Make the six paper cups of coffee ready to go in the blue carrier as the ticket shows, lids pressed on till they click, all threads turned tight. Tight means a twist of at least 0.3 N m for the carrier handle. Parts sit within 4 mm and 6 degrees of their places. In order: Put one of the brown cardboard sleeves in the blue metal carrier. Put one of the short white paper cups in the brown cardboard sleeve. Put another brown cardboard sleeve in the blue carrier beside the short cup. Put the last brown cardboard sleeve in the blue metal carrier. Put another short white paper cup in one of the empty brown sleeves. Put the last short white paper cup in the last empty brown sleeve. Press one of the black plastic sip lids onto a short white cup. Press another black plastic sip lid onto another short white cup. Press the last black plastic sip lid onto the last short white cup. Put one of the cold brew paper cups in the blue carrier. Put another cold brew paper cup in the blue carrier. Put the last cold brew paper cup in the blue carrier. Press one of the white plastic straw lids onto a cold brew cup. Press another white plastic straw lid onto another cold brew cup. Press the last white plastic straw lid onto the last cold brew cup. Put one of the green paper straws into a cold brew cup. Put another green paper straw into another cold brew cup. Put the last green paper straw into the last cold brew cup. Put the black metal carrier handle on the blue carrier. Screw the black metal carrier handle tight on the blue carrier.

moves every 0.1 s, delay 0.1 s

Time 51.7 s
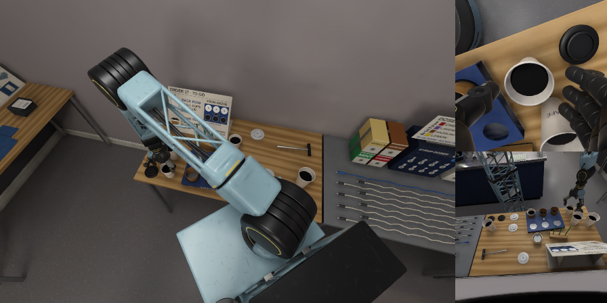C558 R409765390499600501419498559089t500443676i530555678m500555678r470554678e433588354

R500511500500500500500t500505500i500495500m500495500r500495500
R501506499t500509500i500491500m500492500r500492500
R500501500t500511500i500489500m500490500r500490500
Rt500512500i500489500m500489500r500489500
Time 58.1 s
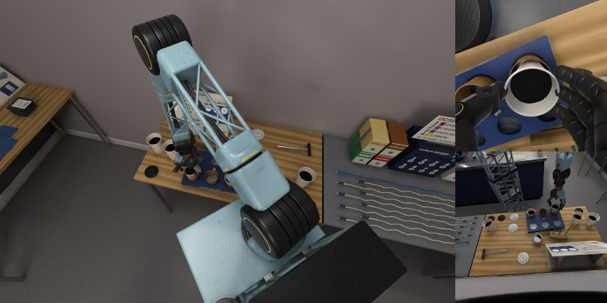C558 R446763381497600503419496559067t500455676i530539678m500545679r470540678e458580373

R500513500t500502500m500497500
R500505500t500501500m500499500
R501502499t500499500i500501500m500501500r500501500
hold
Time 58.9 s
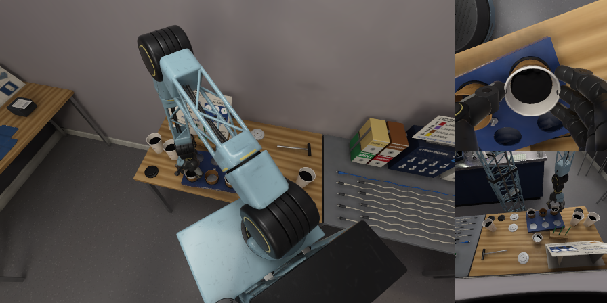C558 R446768381497600503419496559071t500453676i530541678m500548679r470542678e457584374

Rt500490500i500513500m500512499r500512500
Rm500508499
Ri500506500m500502500
Rm500498500
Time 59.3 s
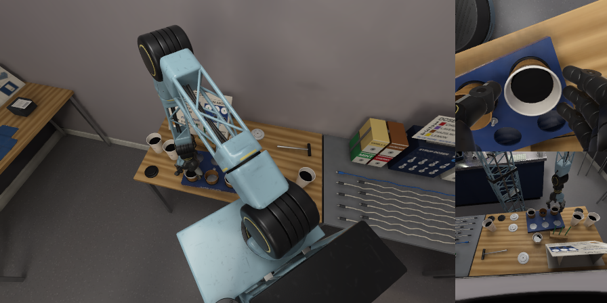C558 R446768381497600503419496559091t500444676i530553678m500558678r470553678e457584374

R500499500m500497500r500501500
R500494500
R500487500
R500478500500501500500
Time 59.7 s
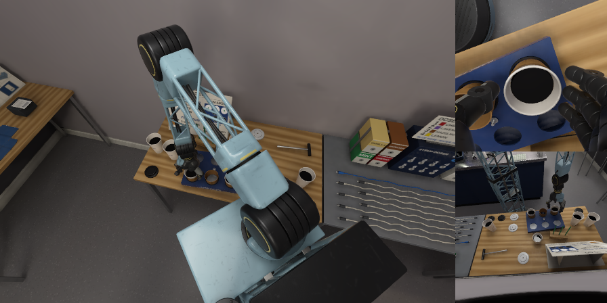C558 R446767381497600503419495559090t500443676i530555678m500556678r470554678e458581374

R502472500500503500500
R509476504500504500500
R520486507499505500500
R534496512499507500500
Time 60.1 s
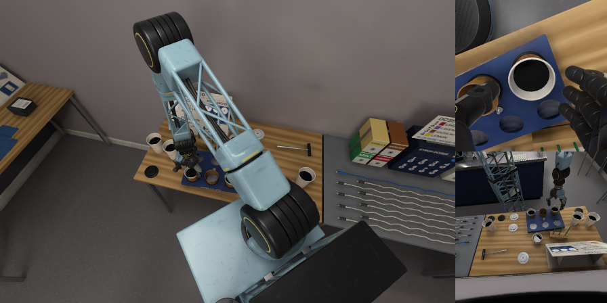C558 R449758382497600503422495562089t500443676i530555678m500556678r470554678e462573373

R545499516499509500500
R551500518499509499500
R552500521500509499500
R549500524500510499500
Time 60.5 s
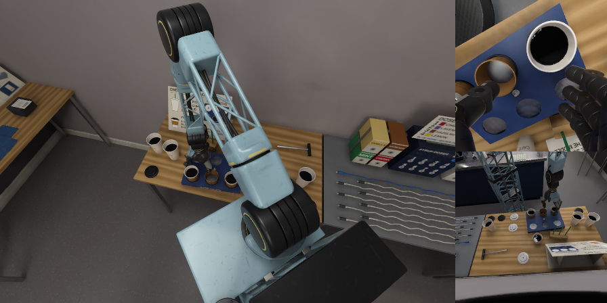C558 R464757387497600503429496570089t500443676i530555678m500556678r470554678e473572379

R547500527499510500500
R543500532499510500500
R540500537500510500500
R535500541500510499500
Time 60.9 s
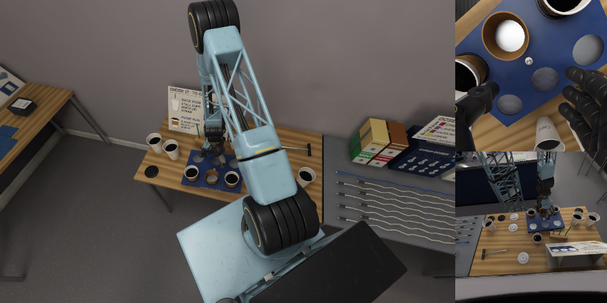C558 R485757399498600502440497580089t500443676i530555678m500556678r470554678e494573387

R532499545500509499500
R529499548500509500500e514507507
R529499550500510500500e512509507
R527500549500510500500e510510507
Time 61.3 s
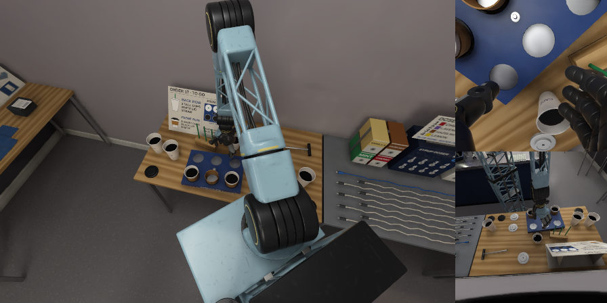C558 R497757415499600502450498586089t500443676i530555678m500556678r470554678e500574389

R527500548500509499500e509513508
R523503541500508499500e507515508
R518506533500508500500e505516507
R511511519500506500500e503518507
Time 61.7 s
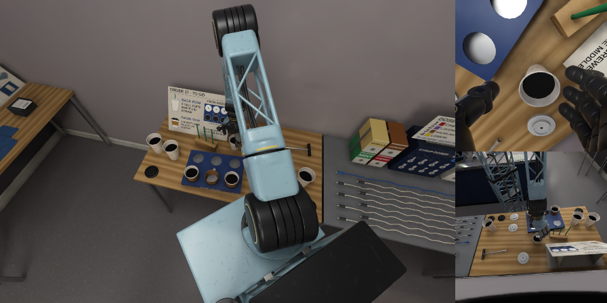C558 R508758435500600501463499593089t500443676i530555678m500556678r470554678e504582393

R505513510501504500500e501514505
R501510502e500511504
R500505500e500503501
R500500500
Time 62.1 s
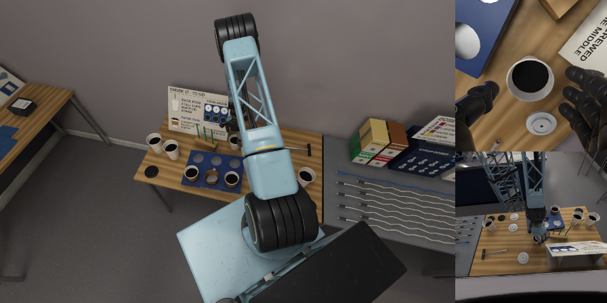C558 R510762439499600501468499595089t500443676i530555678m500556678r470554678e504586395

R501500500500500500500
hold
R500500500
R499503499
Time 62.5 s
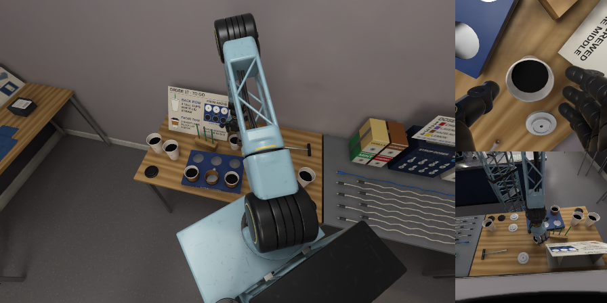C558 R510762439499600501468499595089t500443676i530555678m500556678r470554678e504586395

R500511499
R500519500
R500520500
R500515500t500502500i500497500m500497500r500497500
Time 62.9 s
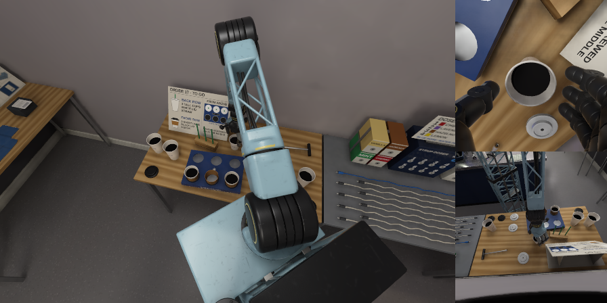C558 R510767439499600501468499595089t500443676i530555678m500556678r470554678e504591396

R500509499t500506500i500494500m500494500r500494500
R500504500t500509500i500491500m500491500r500491500
Rt500511500i500489500m500489500r500489500
Rt500511500i500488500m500488500r500489500
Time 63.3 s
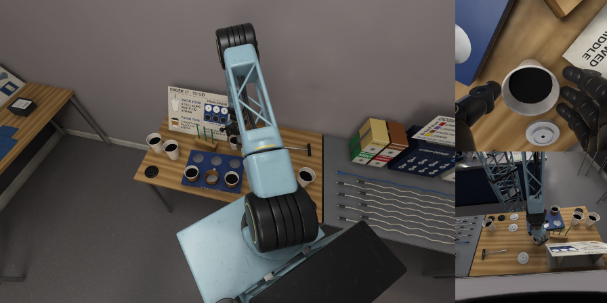C558 R510771439499600501468499595077t500449676i530548678m500549678r470548678e505593397

Rt500502500i500488500m500488500r500488500
Ri500501500m500499500r500501500
Rt500504499i500503499m500499499r500502499
hold
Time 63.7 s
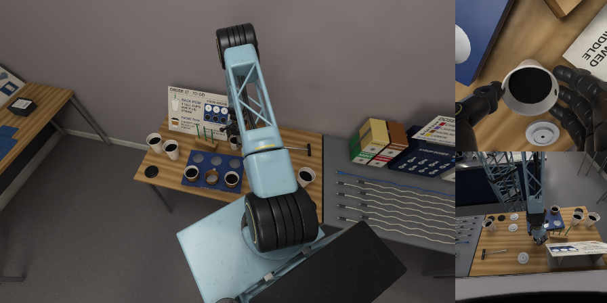C558 R510771439499600501467499595070t500451676i530538678m500544679r470538678e505593397

Rt500506499i500499499m500497499r500499499
Ri500499500m500495500r500499500
hold
R500496500
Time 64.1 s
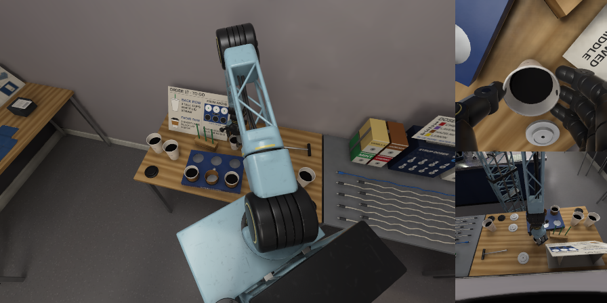C558 R510771439499600501468499595070t500453676i530541677m500546678r470540677e505593397

R500492500
R500485500i500499500
R500481500
R500480500
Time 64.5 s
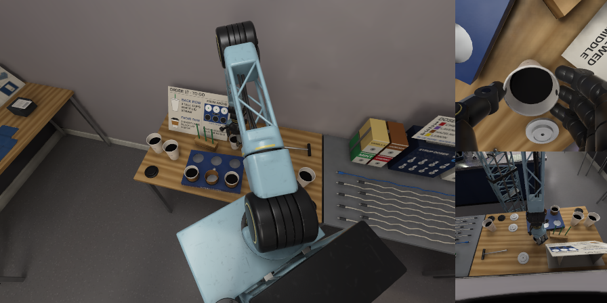C558 R510767439499600501467498595069t500453676i530540678m500546678r470540678e505589396

R500485499
R500491500
hold
hold
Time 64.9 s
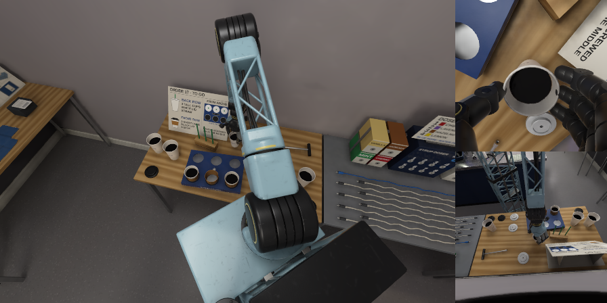C558 R510762439499600501467499595069t500453676i530540678m500546678r470540678e504585395

hold
hold
hold
hold
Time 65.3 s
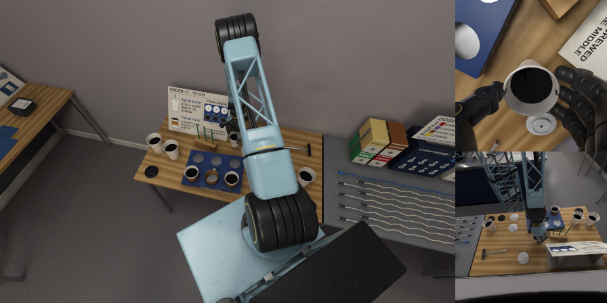C558 R510762439499600501467499595069t500453676i530540678m500546678r470540678e504585395

hold
R500494499
R499489498
R496485493
